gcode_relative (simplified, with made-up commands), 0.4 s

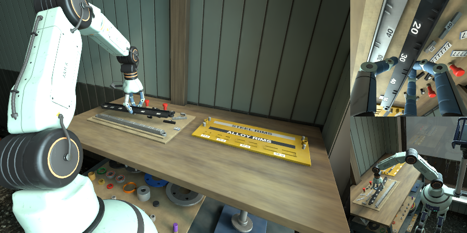R 160 -537 66, 0 -9 -100, -2 -100 9, 24, tips 0 -34 147, 14 9 142, 1 10 144. Base. Camera -440 166 414, 44 -81 -40, -88 -48 0

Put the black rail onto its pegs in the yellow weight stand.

G91 G1 X-0.3 Y0.4 Z2.2 A0.0 B0.0 C0.0 S8.9
M100 (index) 0.5 -1.2 0.4
M100 (middle) -2.1 -2.3 1.0
